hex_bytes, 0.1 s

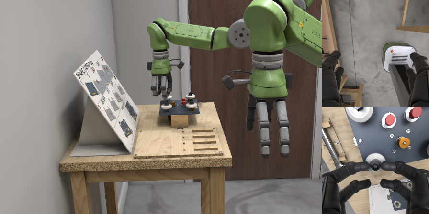R -14 435 1534, 0 100 0, -25 0 -97, 18, tips 19 -17 131, 18 17 131, -18 16 130, -18 -16 130. L 203 326 800, 0 100 0, 1 0 100, 126, tips 18 74 147, 18 -74 147, -18 -74 147, -18 74 147. Base. Camera 1336, -1 30 95, 100 5 0

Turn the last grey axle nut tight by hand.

80F8317FF7FF7FD553DB6800800800800800800800800800800800800800800800800800800000800800800800800800800800800800800800800800800
